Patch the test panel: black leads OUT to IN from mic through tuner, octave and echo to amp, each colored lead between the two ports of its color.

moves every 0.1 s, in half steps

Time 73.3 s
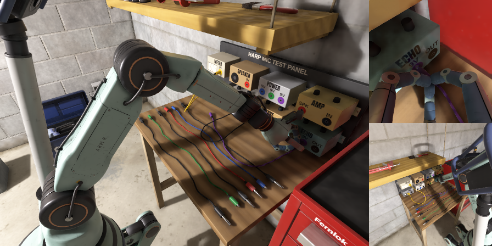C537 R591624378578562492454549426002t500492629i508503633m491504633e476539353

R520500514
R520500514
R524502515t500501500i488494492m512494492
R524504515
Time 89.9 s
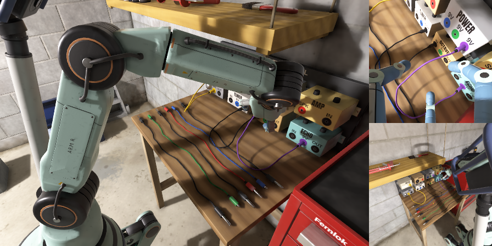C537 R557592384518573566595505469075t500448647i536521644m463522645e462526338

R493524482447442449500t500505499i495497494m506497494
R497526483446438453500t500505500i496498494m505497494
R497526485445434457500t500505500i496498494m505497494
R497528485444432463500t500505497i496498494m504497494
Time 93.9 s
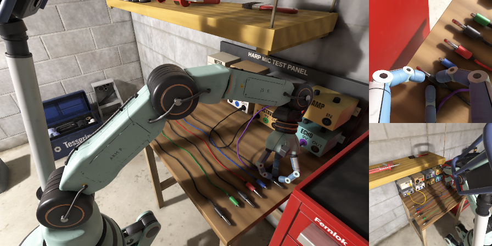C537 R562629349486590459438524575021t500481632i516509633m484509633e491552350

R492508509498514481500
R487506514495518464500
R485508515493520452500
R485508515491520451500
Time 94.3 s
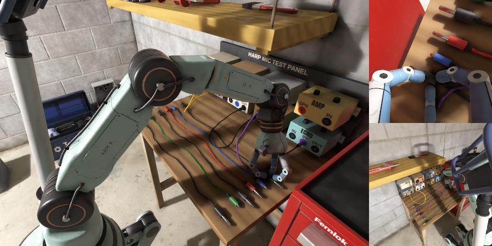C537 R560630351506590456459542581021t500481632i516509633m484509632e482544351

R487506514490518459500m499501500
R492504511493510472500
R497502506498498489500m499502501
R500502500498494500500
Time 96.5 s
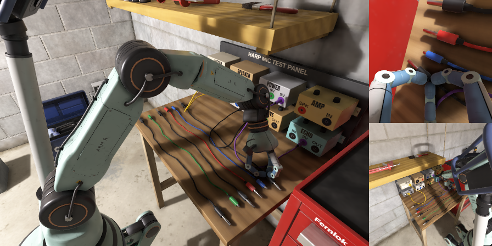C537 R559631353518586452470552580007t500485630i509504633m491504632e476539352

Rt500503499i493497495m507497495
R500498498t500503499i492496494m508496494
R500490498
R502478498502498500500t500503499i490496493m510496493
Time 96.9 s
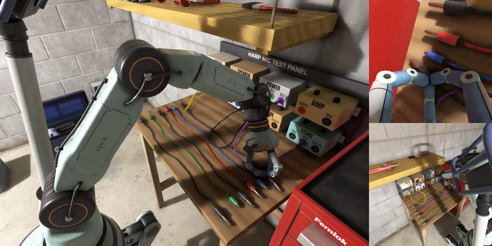C537 R559629353518586452469552580004t500488629i509502632m491503632e476539352

R503464496500494500500
R506446489500484502500t500502500
R514430480500468502500i490497494m510497494
R523420468495450503500
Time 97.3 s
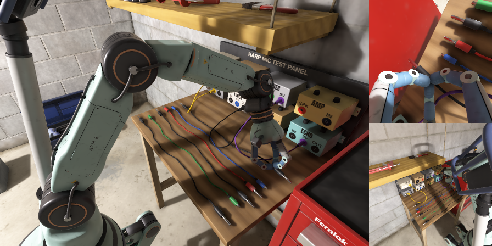C537 R562617350526586456454551573002t500490628i509502632m491502632e471534349

R528414459491436502500t500501501
R532412453487428502500i489497493m511497493
R530412451482424499500t500502500
R522418451478426496500m511496493
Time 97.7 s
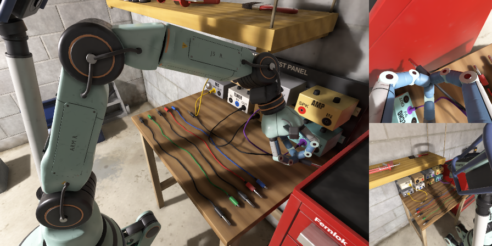C537 R569597340548581466425557532002t500491629i509502633m491502633e459526342

R504430456476434495500
R478452465478448496500t500502500i488497492m512496492
R448472472480458496500
R420494480486470497500
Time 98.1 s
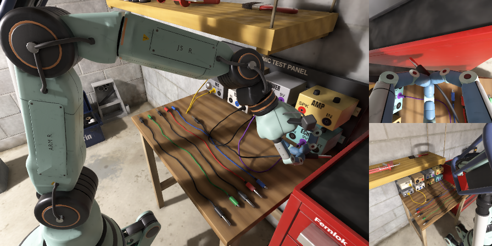C537 R562588333561575475422562494002t500491629i509502633m492502633e443519337

R409510495490478498500
R422522511490478500500
R449532531487474502500
R484538552484468501500
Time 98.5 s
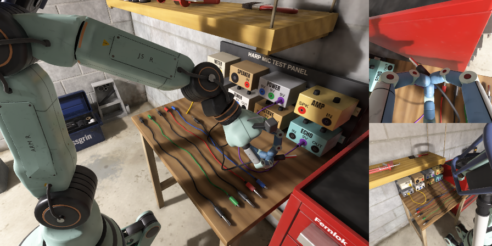C537 R548593337566572480425561473002t500491629i509502633m492502633e427517334

R513544570482462499500
R535552582478458498500
R546554588476456497500
R550552589474456497500
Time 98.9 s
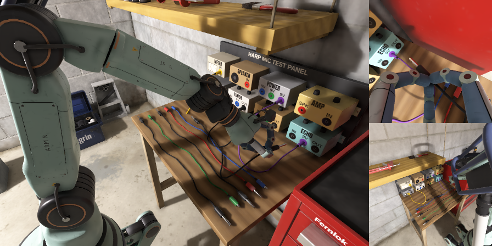C537 R556604355572568490440554441002t500491629i509502633m492502633e437518336

R549546583476460495500
R549542573481466494500
R549538562485474495500
R545532550491484496500
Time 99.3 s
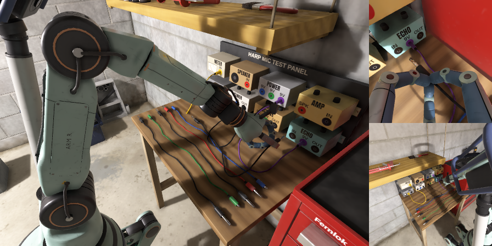C537 R566613371576565497457546422002t500491629i509502633m492502633e452523342

R539530538
R532532533500498498500
R529534530
R524530525
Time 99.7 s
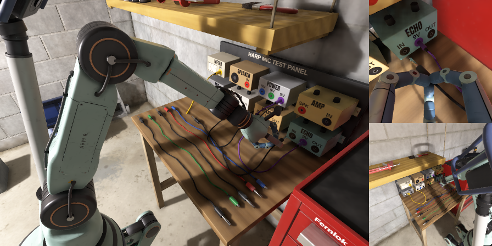C537 R573620378576565498459546421002t500491630i509502633m492502633e461528348

R519524520
R512518512
R509510508
hold
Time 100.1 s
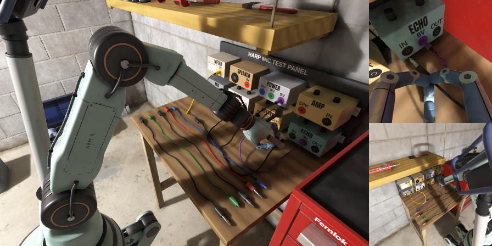C537 R575624381576564498459546421002t500491630i509502633m492502633e466531350

hold
hold
R504500501500504498500
R507500503500510498500
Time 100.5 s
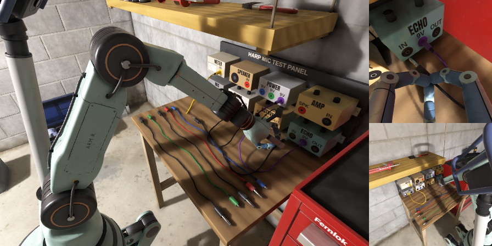C537 R576624381577564496458546422002t500491630i509502633m492502633e466532351

R513502509502512498500
R515500509502510498500
R515500509
R513500509
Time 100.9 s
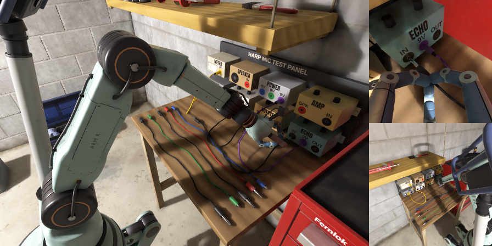C537 R579624383577563493454547425002t500491630i509502633m492502633e469534353

R515500509
R515500509
R514500511
R516500511
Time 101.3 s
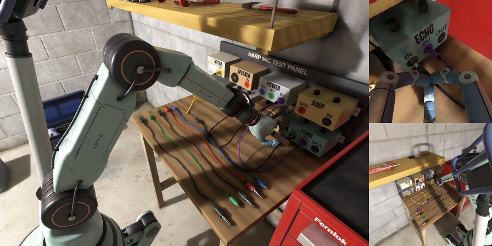C537 R582624385577563493454547425001t500491629i509502633m492502633e471536354

R518500512500500498500
R518500512
R520500512
R524500515
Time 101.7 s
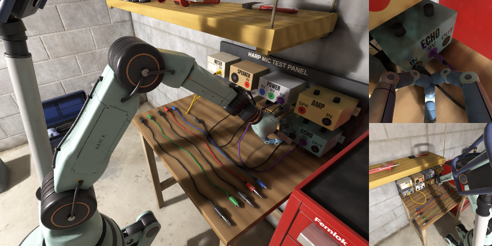C537 R585624387577563492454548425001t500492629i509503633m492503633e473538355

R520500512t500501500i488494492
R515500509
hold
R513502507
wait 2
R506502501
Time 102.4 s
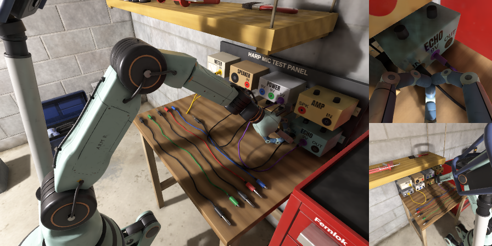C537 R586624388577563492454548425002t500493629i508505633m491505633e474539356

R500502498i488493492
R497502495t500498501i493496494m508496494
R493502495t500493502i502502497m499502497
R491500494t500490503i507507499m493506499
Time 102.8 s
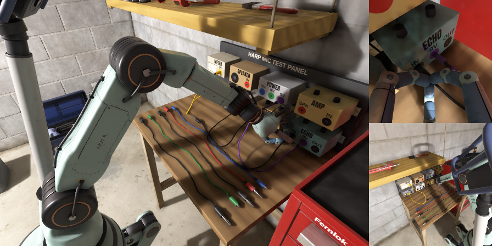C537 R585624387577563493454548425002t500490630i509502633m491502633e473538355

R491498494t500490503i508508500m492508500
R493496497i508506501
R492494498t500496501i506503501m495504501
R486488499t500496500i505503500m495503500
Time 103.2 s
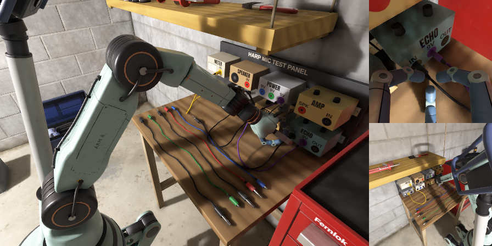C537 R583623386577563493454548425023t500480633i517510633m484510633e471536355

R478484496i503502500
R471480490
R466478485m499500500
R463472479
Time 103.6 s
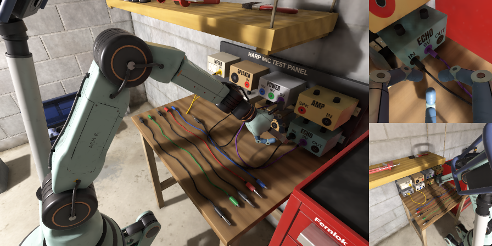C537 R577619384578563493454548425030t500477633i520512633m480512633e466532352

R465470471t500494500i505503500m495502500
R466468463t500489504i515509510m485508510
R467468461t500483511i517510513m483510513
R464468466506504503500t500483513i515509512m485509512
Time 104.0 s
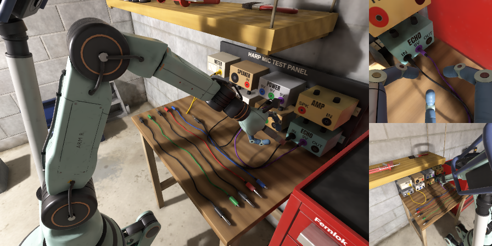C537 R570612377578563493454548425054t500467637i531518641m468518641e457526346

R464470475513510505500
R466478487527522505500t500495504
R465486499541532508500
R465494512553542512500
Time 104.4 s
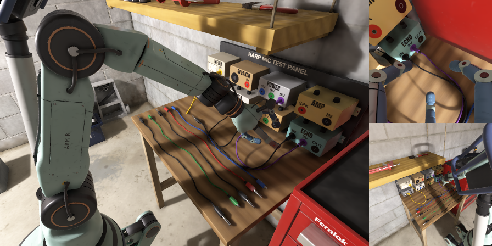C537 R562607373574567495442559444074t500456647i539523647m460523646e449522341

R468502520558550515500t500499500
R469506524562556518500
R469506524562558518500t500499500
R469504524559560520500
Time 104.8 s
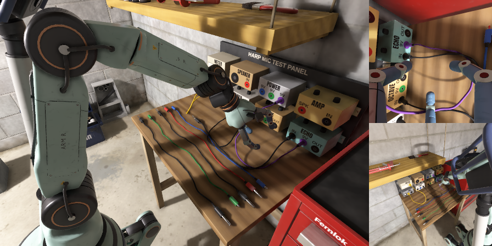C537 R554608378564577500423564502075t500455647i539523647m460523647e446521340

R469506524557562521500
R469506523555564523500
R469506524552566524500
R471506523550568526500
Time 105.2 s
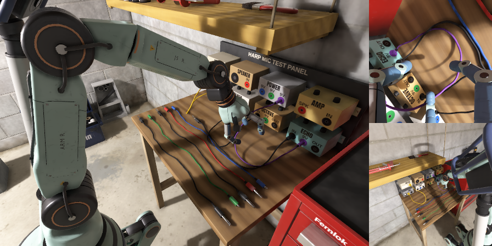C537 R547609384551586507431537562075t500455647i539523647m461523647e446521340

R473506523546568525500
R475506522544568527500
R475508522541570528500
R477508522539572532500
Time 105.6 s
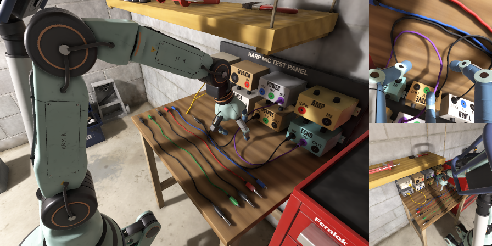C537 R541611389538591513470498596075t500455647i539523647m461523647e447521341

R477506522537572532500t500505496i496497496m504498496
R478508520532572533500
R477508522530572534500t500506495i495497494m505497494
R477508522528574536500t500505494i496497494m504497494
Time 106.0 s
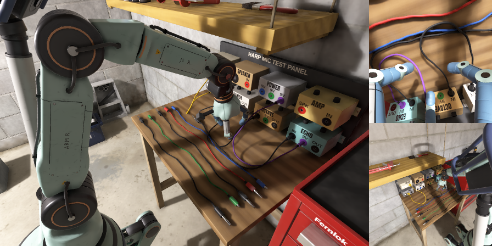C537 R535613394524595520529473592064t500460643i535520642m465520642e449522342

R475508522525576538500t500505494i496497494m504497494
R477506522521574539500t500504495i496498494m504498494
R477506522519574540500t500502497i496498494m504498494
R475508522514574541500t500501498i496498496m504498496
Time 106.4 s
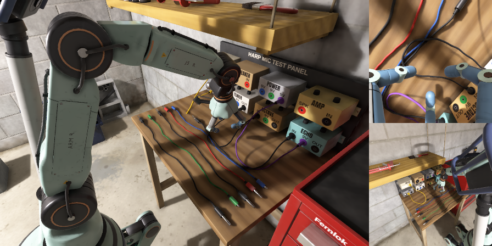C537 R529614399509596527581477555052t500466636i529517635m471517635e452523344

R475508522512574541500t500501498i496498498m504498498
R475508522510574543500t500502497i496498499m504498499
R475510522507576546500t500503498i496498500m505497500
R475510524505576548500t500504499i495497500m505497500
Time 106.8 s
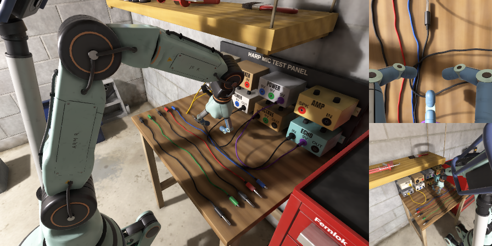C537 R523616404494594533600506500044t500467633i525515633m475514633e456525345

R475510526501572547500t500504499i496497500m504497500
R475510526499572549500i495497500m505497500
R475510524497570548500t500502500i495497500m505497500
R476508520493562546500t500506500i495498500m505498500
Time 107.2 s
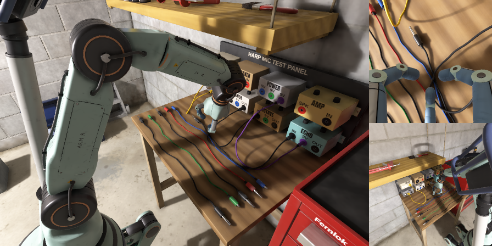C537 R517618410480590540577539449033t500471632i520511633m481511633e460527347

R480506519492550539500i495497500m505498500
R487504514495536527500t500505500i495497500m505497500
R490504508497524518500t500504500i495497500m505497500
R495502503498512510500t500504500i495497500m505497500
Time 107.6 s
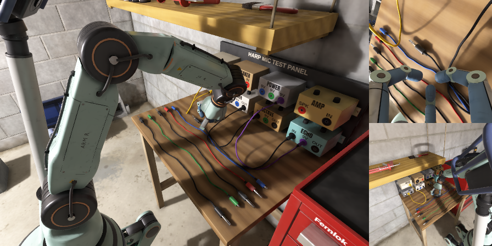C537 R514619413473586543548551428020t500477633i514508633m486508633e462529349

Rt500505500i495497500m505497500
Rt500505500
R500500500t500505500
Rt500505500
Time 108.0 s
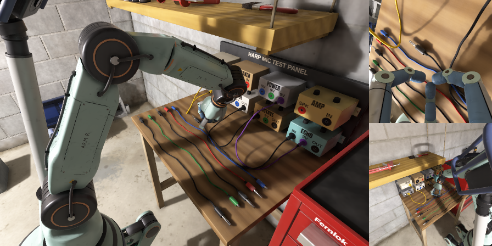C537 R514619413472586543546551428010t500483633i510506633m491505633e462529349

Rt500505500
Rt500505500
R497500506503492494500t500501499i497498498m503498498
R494502511506480489500t500502500i499500500m500500499
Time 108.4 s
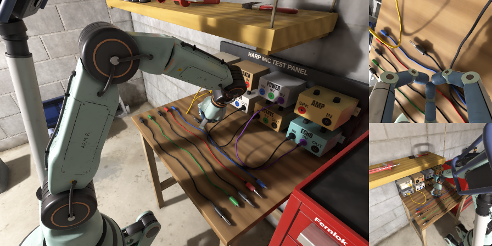C537 R513619413472586543549551429005t500489633i509505633m491505633e462529349

R490504518508462481500
R486506528511448474500
R481506533514440470500i501500500m500500501
R481506533514438470500
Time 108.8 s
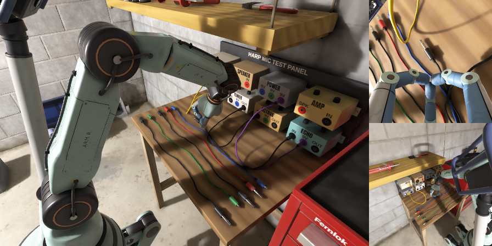C537 R510621419473588540578544456004t500490633i508505633m491505632e461529351

R483508533514438470500
R482508531514440472500t500497500i503502500m497502500
R482512527510450478500t500491500i508505500m492505500
R488518522507464485500
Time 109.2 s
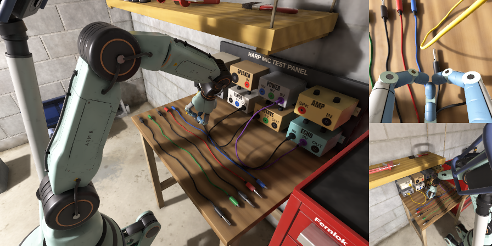C537 R506623426474589537596528499010t500487633i511506632m489506633e461530353

R493522515503480493500
R496526509
R497522506
R498516502500502500500
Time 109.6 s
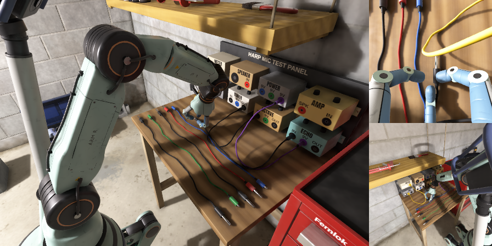C537 R505628428474590536597525508022t500481633i516510633m484510633e463532356

R502510500500512500500
R504508501498526502500
R506506501490536508500
R506504503484542517500
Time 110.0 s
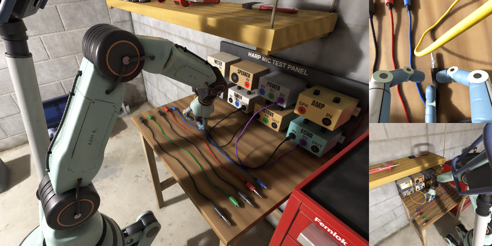C537 R506629428478590537596527491022t500481633i517510633m484510633e462531356

R507504503483544525500
R510506502484548530500
R510506500486548530500
R510506500488546528500m499500500
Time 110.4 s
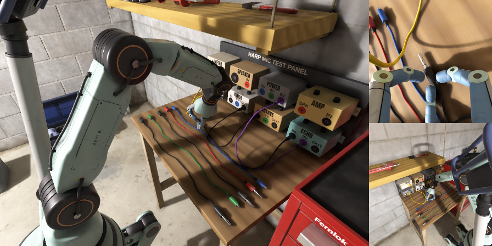C537 R508630429472590534579542455022t500481633i517510633m484510632e466534358

R508504500493542525500
R506504499495536524500m498500501
R504504499499522516500
hold
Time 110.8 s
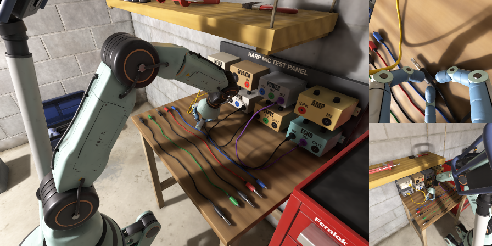C537 R509631429466586539557551436022t500481633i516509632m484509632e469536358

R498502500500502500500
hold
hold
Rt500504500i497499501m502499501
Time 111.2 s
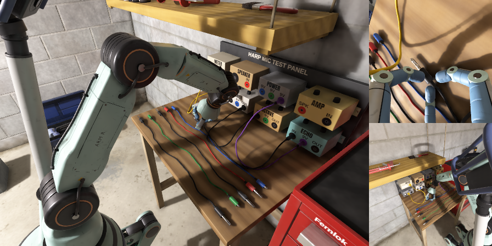C537 R509631428467586539556551435022t500481633i517509632m484509632e469536358

Rt500505500i496498501m504498501
R500502500t500500499i496498500m504498500
Rt500498500i495498499m505498499
Ri495497499m501500499
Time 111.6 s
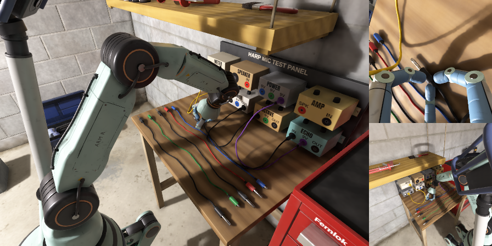C537 R509631428467586539556551435015t500482632i513507633m487507633e469536358

hold
Ri496498501
Rt500501500i499500500m501500500
Rt500503499i496498497m505498498
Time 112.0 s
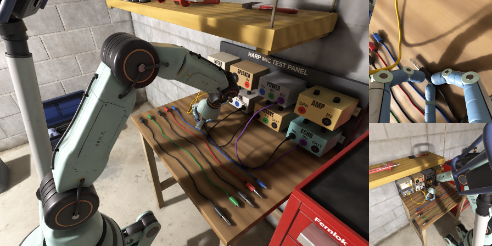C537 R509631428467586539556551435013t500481632i509505633m487507633e469536358

Rt500504498m506497497
hold
R500498500t500503499i496498497
R500494500
